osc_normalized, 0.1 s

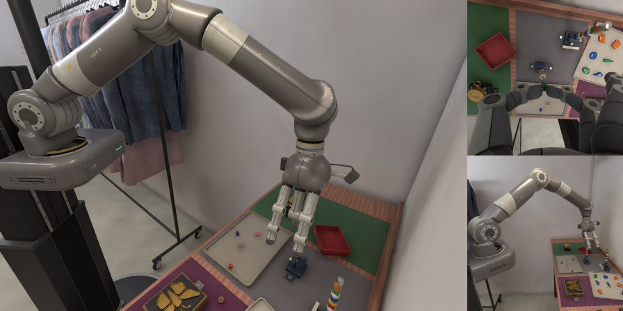R 734 -107 1060, 3 -11 -99, -55 -83 7, 5, tips 0 -17 158, 30 114 165, 0 12 161, -30 113 166. Base. Camera 588 -534 1431, -6 90 -42, 100 6 0

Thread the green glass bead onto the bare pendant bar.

[0.003, 0.005, -0.020, 0.000, 0.000, 0.000, 1.00, 0.000, 0.000, 0.000, 0.000, 0.000, 0.000, 0.000, 0.000, 0.000, 0.000, 0.000, 0.000, 0.000, 0.000, 0.000]
